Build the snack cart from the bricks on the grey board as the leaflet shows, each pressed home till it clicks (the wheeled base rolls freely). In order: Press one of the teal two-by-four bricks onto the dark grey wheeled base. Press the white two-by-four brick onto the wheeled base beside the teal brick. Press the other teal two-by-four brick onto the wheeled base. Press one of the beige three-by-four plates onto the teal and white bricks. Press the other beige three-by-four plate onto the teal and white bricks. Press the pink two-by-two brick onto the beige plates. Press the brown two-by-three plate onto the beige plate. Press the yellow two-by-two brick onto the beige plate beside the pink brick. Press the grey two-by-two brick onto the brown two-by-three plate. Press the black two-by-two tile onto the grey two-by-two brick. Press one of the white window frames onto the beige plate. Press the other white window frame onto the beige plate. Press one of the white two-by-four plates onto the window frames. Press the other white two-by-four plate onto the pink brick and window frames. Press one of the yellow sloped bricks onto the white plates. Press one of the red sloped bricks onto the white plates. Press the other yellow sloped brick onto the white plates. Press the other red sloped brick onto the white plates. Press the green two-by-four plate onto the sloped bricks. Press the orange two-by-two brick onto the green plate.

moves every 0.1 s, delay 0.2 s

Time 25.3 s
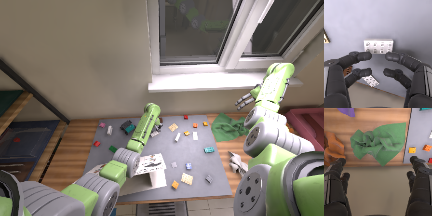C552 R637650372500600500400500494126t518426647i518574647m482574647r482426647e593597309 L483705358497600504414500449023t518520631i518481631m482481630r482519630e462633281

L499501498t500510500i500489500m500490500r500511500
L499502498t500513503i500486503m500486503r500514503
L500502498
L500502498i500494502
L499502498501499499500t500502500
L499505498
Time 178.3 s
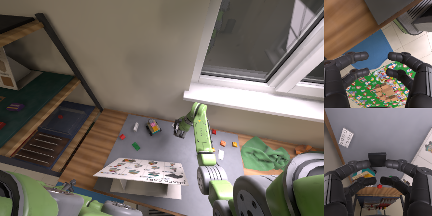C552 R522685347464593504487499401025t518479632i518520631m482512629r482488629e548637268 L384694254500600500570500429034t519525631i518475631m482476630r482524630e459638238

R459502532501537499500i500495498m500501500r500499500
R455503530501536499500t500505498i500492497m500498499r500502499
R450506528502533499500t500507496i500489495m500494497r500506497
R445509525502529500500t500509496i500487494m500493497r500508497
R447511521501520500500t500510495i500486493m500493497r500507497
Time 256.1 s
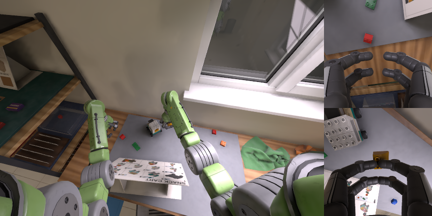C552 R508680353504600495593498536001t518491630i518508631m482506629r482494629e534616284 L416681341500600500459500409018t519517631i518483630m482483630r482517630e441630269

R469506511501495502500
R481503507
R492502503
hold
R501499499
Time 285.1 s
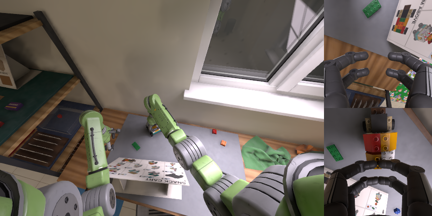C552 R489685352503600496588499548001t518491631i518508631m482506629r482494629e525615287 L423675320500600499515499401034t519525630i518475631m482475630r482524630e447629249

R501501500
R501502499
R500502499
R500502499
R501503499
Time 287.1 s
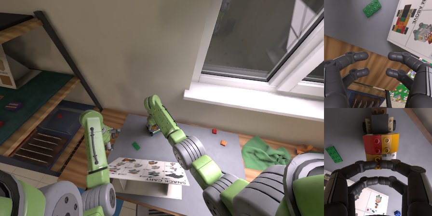C552 R489687352502600497588499548001t518492630i518509630m482506629r482494629e525616287 L423675320500600499515499401034t519525630i518475631m482475630r482524630e447629249

hold
hold
hold
Rt500505497i500491495m500494497r500506497
Rt500502499i500497499m500498499r500502499
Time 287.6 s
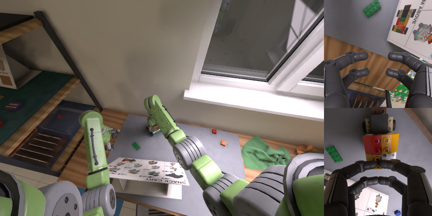C552 R489687352503600497588499548001t518492630i518509630m482506629r482494629e525616287 L423675320500600500515500401034t519525630i518475631m482475630r482524630e447629249

Rt500499500i500501500m500501500r500499500
R501501499t500498500
Rt500497500i500503500m500502500r500498500
Ri500504501m500502500r500498500
Rt500493501i500508501m500507500r500493500
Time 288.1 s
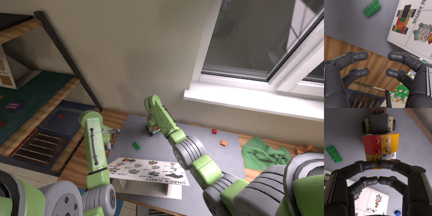C552 R489687352503600497588499548002t518491630i518509630m482507630r482493629e525616287 L423675320500600500515500401034t519525630i518475631m482475630r482524630e447629249

Rt500486503i500514501m500512501r500488501
Rt500479501i500521500m500517501r500483501
Rt500481500i500516500m500515501r500484501
Rt500493499i500508500 L501499499
R501499499t500501500i500501500m500505500
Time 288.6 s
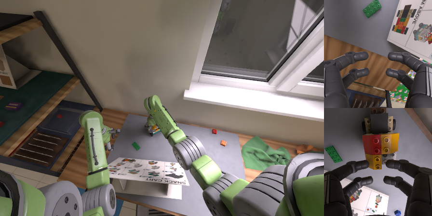C552 R489687352503600496588499548036t518473631i518525630m482521630r482479630e525616287 L423675320500600500515500401034t519525630i518475631m482475630r482524630e447629248

hold
R501498499
R501497499m500501500
R501494499
R501491500
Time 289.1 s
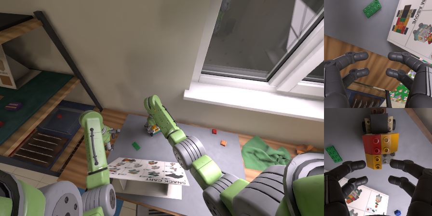C552 R489687352503600496588499548043t518471631i518529630m482528631r482471631e525616287 L423675320500600500515500401034t519525630i518475631m482475630r482524630e447629248

R500488500
R503487499
R514486497
R528487494500502500500
R542487492499512500500
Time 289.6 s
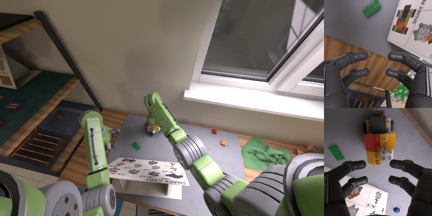C552 R489682352503600497588499548042t518471631i518529630m482529631r482471631e526614287 L423675320500600500515500401034t519525630i518475631m482475630r482524630e447629248

R551486491497524500500
R553488492496534500500
R549492493495539501500
R545495494495542501500
R543497494495543501500
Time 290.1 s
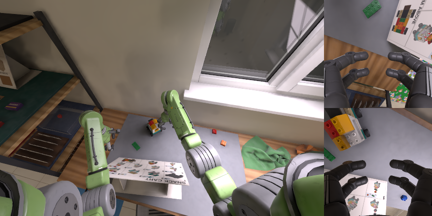C552 R512675349499600493599502513042t518471631i518529630m482529631r482471631e536615280 L423675320500600500515500401034t519525630i518475631m482475630r482524630e447629249

R541499495496542502500
R539500496497541502500
R537500497497541503500
R536499498497541503500
R536500500498542504500
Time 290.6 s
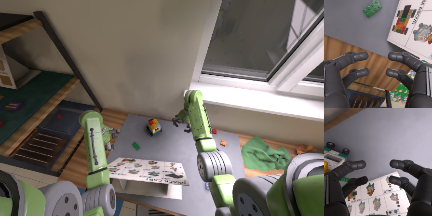C552 R533674346488599491580504440042t518471631i518529630m482529631r482471631e546619276 L423675320500600500515500401034t519525630i518475631m482475630r482524630e447629248

R535500502499542504500
R534500502500542504500
R534500503500541503500
R534500505501541503500
R533500506502542503500e506507491
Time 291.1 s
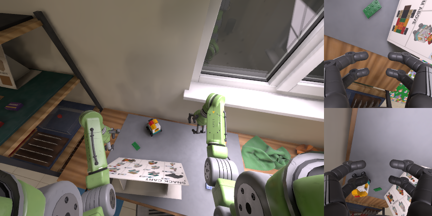C552 R552674348476597503515506401042t518471631i518529630m482529631r482471631e553624272 L423675320500600500515500401034t519525630i518475631m482475630r482524630e447629248

R532501507503542503500
R532502508503542503500
R532505509504542503500
R532509509504542502500
R532514509504542501500
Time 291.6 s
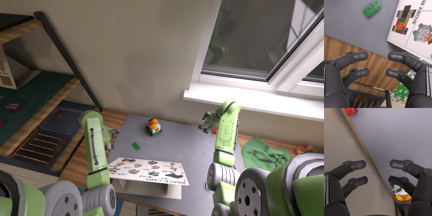C552 R569675353480595524442508419042t518471631i518529630m482529631r482471631e556629267 L423675320500600500515500401034t519525630i518475631m482475630r482524630e447629249

R531518510504542500500
R530523510505542500500
R529528510505541499500
R529536511504540498500
R528541512504536498500
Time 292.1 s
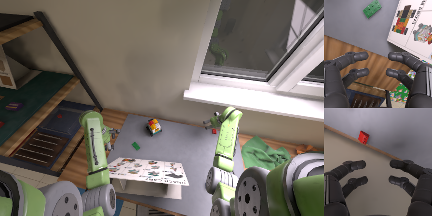C552 R587685359503593538402510482042t518471631i518529630m482529631r482471631e556635264 L423675320500600500515500401034t519525630i518475631m482475630r482524630e447629249

R526540511503522498500
R523535509501509498500
R517525505500502499500
R510515502
R504506500
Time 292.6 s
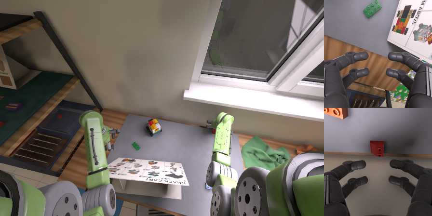C552 R601704365521591536404512525042t518471631i518529630m482529631r482471631e558638270 L423675320500600500515500401034t519525630i518475631m482475630r482524630e447629248

R501502499
hold
hold
hold
hold
R499499499
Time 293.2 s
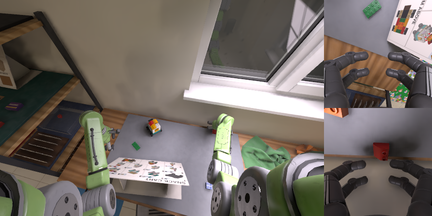C552 R603707365521591537404512524042t518471631i518529630m482529631r482471631e560638272 L423675320500600500515500401034t519525630i518475631m482475630r482524630e447629249

hold
R499499499
R499499500
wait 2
R499501498
R498504497501501500500
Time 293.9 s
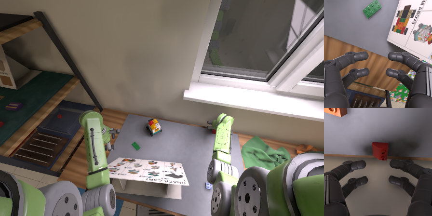C552 R602707366521591537404512524042t518471631i518529630m482529631r482471631e560638272 L423675320500600500515500401034t519525630i518475631m482475630r482524630e447629249

R498508497
R499511498
R500511499
R500510499
R500507499
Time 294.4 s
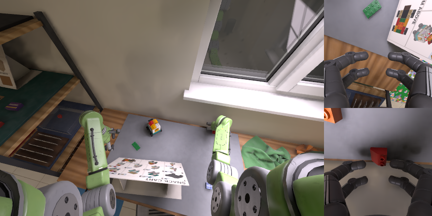C552 R602711365521590537404512525042t518471631i518529630m482529631r482471631e559639272 L423675320500600500515500401034t519525630i518475631m482475630r482524630e447629249

R500504499
R499501499500500500500
hold
hold
R500499499
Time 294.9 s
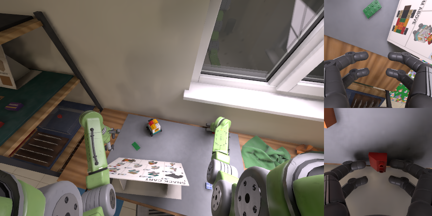C552 R602714365521591537404512525042t518471631i518529630m482529631r482471631e560639272 L423675320500600500515500401034t519525630i518475631m482475630r482524630e447629248

Rt500503500i500497500m500497500r500503500
Rt500509500i500492500m500492500r500509500
Rt500504500i500497500m500497500r500503500
Rt500502499i500497499m500496499r500504499
Rt500498500i500498500m500498500r500502500
Rt500502500i500495500m500495500r500505500
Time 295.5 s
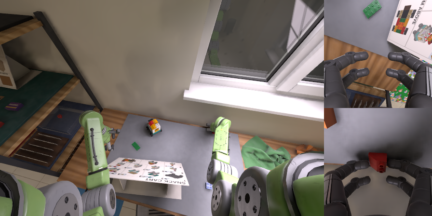C552 R602714365521591537404512525032t518476631i518524630m482524631r482476631e560639272 L423675320500600500515500401034t519525630i518475631m482475630r482524630e447629248

Rt500503500
Rt500504500i500496500m500495500r500504500
Rt500499500i500499500m500499500r500501500
Rt500501499i500497499m500498499r500503499
Rt500503497i500494497m500495497r500505497
hold
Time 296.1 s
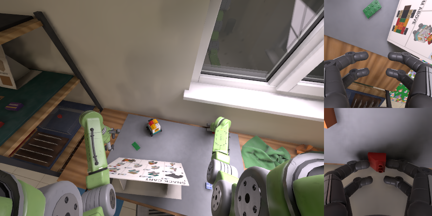C552 R602714365521591537404512525027t518478631i518521631m482518630r482481631e560639272 L423675320500600500515500401034t519525630i518475631m482475630r482524630e447629249

Rt500506498i500493498m500495498r500505498
hold
Rm500498500
R498499496
R497499493
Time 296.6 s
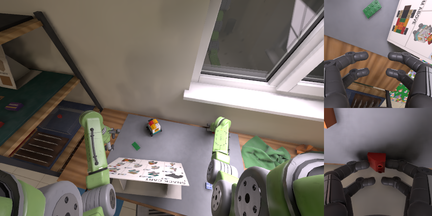C552 R602714365521591537404512525026t518478631i518520630m482513628r482487628e560639272 L423675320500600500515500401034t519525630i518475631m482475630r482524630e447629248

R494499488
R492499483
R490499480500499500500
R489499478i500494498m500501501r500500501
R489500479t500505498
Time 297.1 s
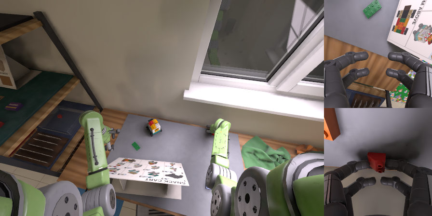C552 R599714360521591537404512525025t518478631i518519630m482512628r482488628e557640267 L423675320500600500515500401034t519525630i518475631m482475630r482524630e447629248

R490500481r500499501
R493500487t500504498i500495499m500501501
R495500491t501503498i500496499m500502501r500498501
Ri500497499m500503501r500497501
Rt500502498
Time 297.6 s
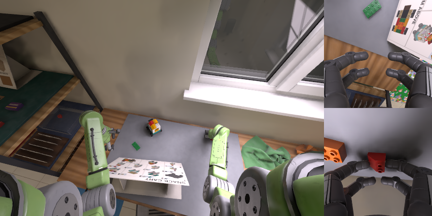C552 R595714351521591537404512524025t518478631i518520631m482513629r482487628e553642258 L423675320500600500515500401034t519525630i518475631m482475630r482524630e447629249

Ri500498500m500502501r500497501
Rt500503498i500496499m500501500r500499500
R500499499500499500500m500499500r500501500
Rt500501500i500498500
Rt500499500i500501500m500500499r500500499
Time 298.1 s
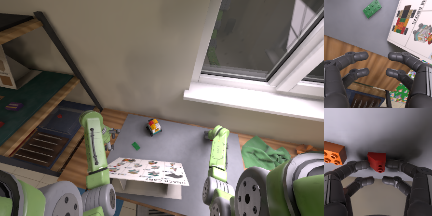C552 R594714350521591537404512524026t518478631i518520631m482516630r482484630e553642256 L423675320500600500515500401034t519525630i518475631m482475630r482524630e447629249

Rt500498500m500502500r500498500
Rt500498500i500502500m500503500r500497500
Rt500497500i500503500m500504501r500496501
Rt500494500i500508500m500510501r500489501
Rt500491501i500511500m500514501r500486501
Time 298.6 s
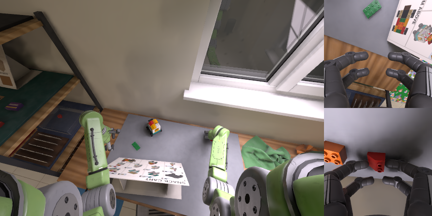C552 R594714350520591537404512523029t519476631i518521631m482516629r482484629e553642256 L423675320500600500515500401034t519525630i518475631m482475630r482524630e447629249

Rt500494500r500488501
Ri500505499
Rt500500499m500503500
hold
Rm500501500r500499500
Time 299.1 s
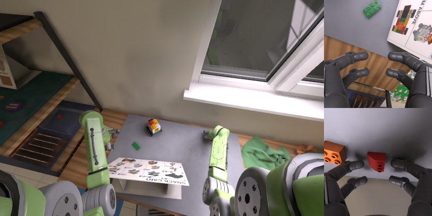C552 R594714350520591537404512523048t519468631i518531631m482530631r482470631e553642257 L423675320500600500515500401034t519525630i518475631m482475630r482524630e447629249

R500499499
R500498499
R500495499
R500492499
R500488499
R500485499
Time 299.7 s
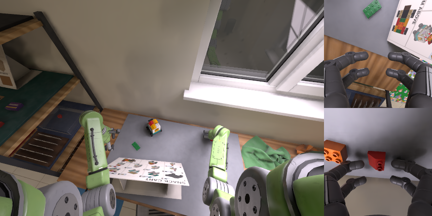C552 R594713350520591537404512523048t519468631i518532630m482532631r482468631e553642256 L423675320500600500515500401034t519525630i518475631m482475630r482524630e447629249

R500484499
R500486499
R500491500
hold
hold
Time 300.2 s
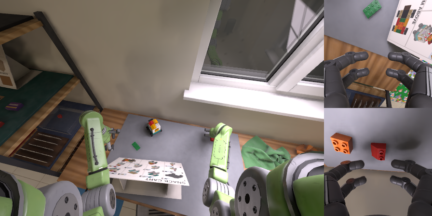C552 R594706350520591537404512523048t519468631i518532630m482532631r482468631e552641255 L423675320500600500515500401034t519525630i518475631m482475630r482524630e447629249

hold
R499499499497501503500t500502500i500497500m500497500r500503500
R499498500493502506500t500508500i500492500m500492500r500508500
R499498501488502509500t500511500i500488500m500488500r500512500
R499498501484502511500t500512500i500488500m500488500r500512500
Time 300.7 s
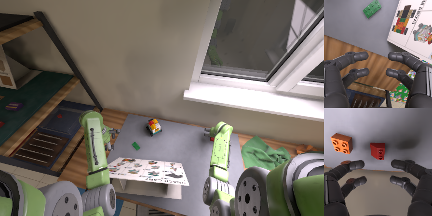C552 R594706350518592534403510524046t519469631i518531630m482531631r482469631e553641256 L423675320500600500515500401034t519525630i518475631m482475630r482524630e447629249

R499499500486502510500t500510500i500488500m500488500r500512500
R500498500491501507500i500490500m500490500r500507500
R500499499496501504500t500505500i500495500m500495500r500505500
R500498499t500497499i500499499m500499499r500502499
Rt500498499i500495498m500495498r500506498
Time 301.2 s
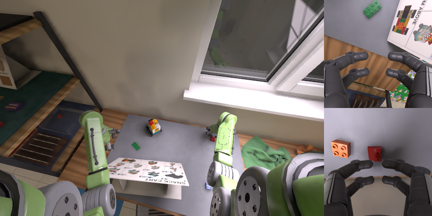C552 R593705350504599514403501525014t519484631i518514631m482514631r482485631e559637269 L423675320500600500515500401034t519525630i518475631m482475630r482524630e447629248

Rt499500500i500498500m500498500r500502500
Rt500505501r500502501
Rt500501500r500500501
R499501500t500502499i500496499m500497499r500504499
R499506499t500501500i500499500m500499500r500501500
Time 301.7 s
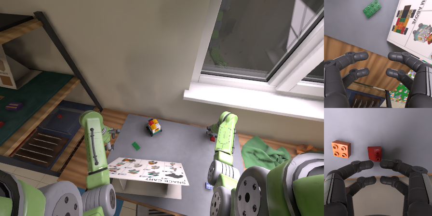C552 R593705350504599513403500526010t518486631i518511630m482511630r482488631e560636271 L423675320500600500515500401034t519525630i518475631m482475630r482524630e447629249

R499511498500499500500t500503499i500497498m500497498r500503498
R500513498t500502501i500502501m500502501r500498501
R500511499
R500508499m500502501r500498501
R499505499
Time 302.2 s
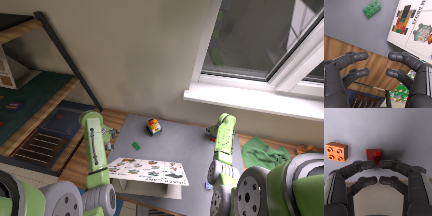C552 R593710350504599513403500525006t518488630i518510630m482510630r482490630e560637271 L423675320500600500515500401034t519525630i518475631m482475630r482524630e447629249

hold
hold
hold
Rt500505500i500495500m500495500r500505500
hold
Rt500505500i500495500m500495500r500505500
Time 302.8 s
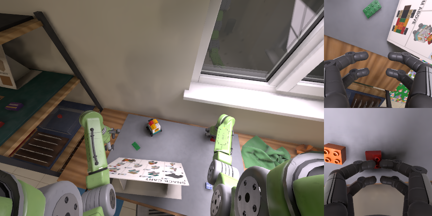C552 R593712350504599513403500525006t518489630i518511631m482511631r482489631e560637271 L423675320500600500515500401034t519525630i518475631m482475630r482524630e447629249

Rt500500499i500499499m500499499r500501499
Rt500502497i500495496m500497497r500504497
Rt500505496i500491494m500493495r500507495
R500500499r500508495
Rt500505498i500493496m500494497r500506497
